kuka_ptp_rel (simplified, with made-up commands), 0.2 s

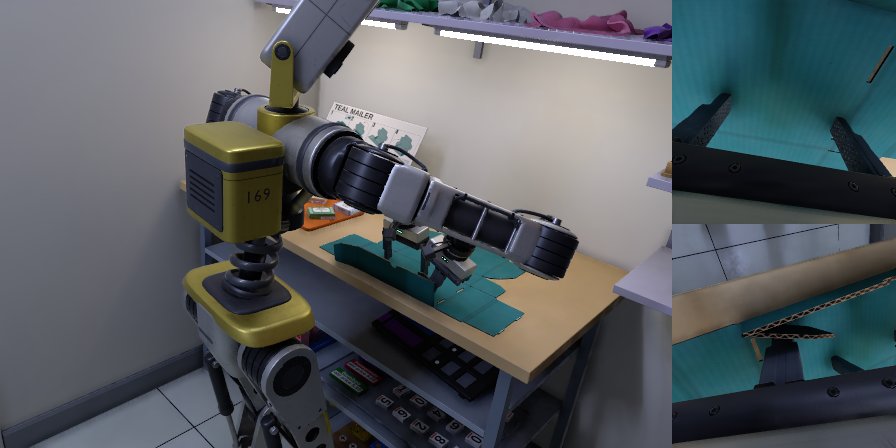R joints 67 45 -93 105 -98 60 -128, 389 -106 26, -4 34 -94, -11 93 35, 0. L joints 72 18 -99 91 -119 75 -96, 446 32 16, 18 2 -98, -9 100 0, 109. Torso joints 452. Base. Camera -516 -812 660, 59 70 -40, 78 -62 8

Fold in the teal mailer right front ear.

R: PTP_REL {A1 -0.49, A2 0.32, A3 0.02, A4 0.79, A5 -0.38, A6 -0.81, A7 0.34}
R: GRIP(0.2)
L: GRIP(110.0)
